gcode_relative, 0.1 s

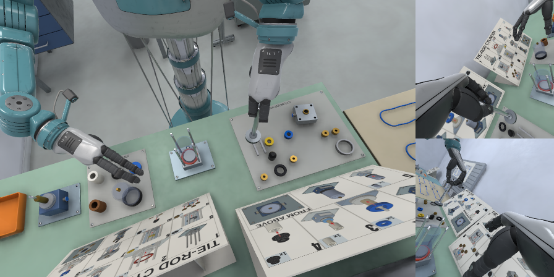R 524 -1 203, 4 47 -88, 44 78 44, 96, tips 15 -12 123, 21 106 124, 4 106 125. L 392 282 262, 0 1 -100, -100 3 0, 2, tips 16 -40 123, 21 -55 124, 4 -57 125. Base. Camera 658 256 669, -42 -15 -90, -14 99 -10

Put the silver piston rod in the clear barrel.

T2 G91 G1 X4.0 Y-22.8 Z7.4 A0.0 B0.1 C-5.6 S0.0
